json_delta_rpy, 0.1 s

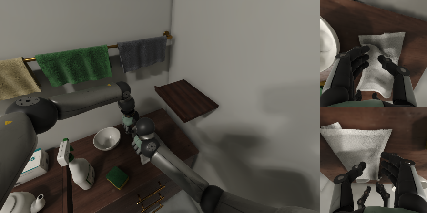R 527 21 76, 25 9 -96, -45 89 -4, 35, tips 0 -27 145, 23 25 147, 0 25 147, -23 25 147. L 664 77 82, 20 -1 -98, 45 -89 10, 20, tips 0 19 145, 23 -18 147, 0 -18 147, -23 -18 147. Base. Head -8 42. Camera 139 -11 706, 73 -10 -67, -14 -99 0

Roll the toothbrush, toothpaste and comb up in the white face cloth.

{"right": {"position": {"x": 0.8, "y": -1.6, "z": 0.3}, "grip": 0.29, "index": {"index_x": 0.0, "index_y": 1.9, "index_z": 0.1}, "middle": {"middle_x": 0.0, "middle_y": 2.1, "middle_z": -0.1}, "ring": {"ring_x": 0.0, "ring_y": 2.2, "ring_z": -0.4}}, "left": {"position": {"x": 0.0, "y": -1.5, "z": 0.2}, "grip": 0.18, "thumb": {"thumb_x": 0.0, "thumb_y": 1.8, "thumb_z": 0.0}, "ring": {"ring_x": 0.0, "ring_y": -1.9, "ring_z": 0.0}}}
